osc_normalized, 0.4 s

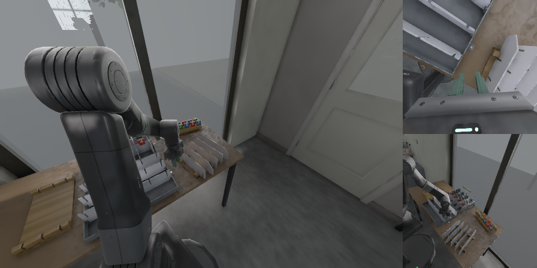R 299 -329 135, 1 0 -100, 35 -94 0, 25. Base. Head -49 38. Camera -113 -66 702, 52 -59 -62, -75 -66 0

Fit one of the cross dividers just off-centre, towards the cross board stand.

[-0.149, -0.477, -0.009, 0.004, -0.004, -0.483, 0.54, 0.000, 0.000, 0.000, 0.000, 0.000]
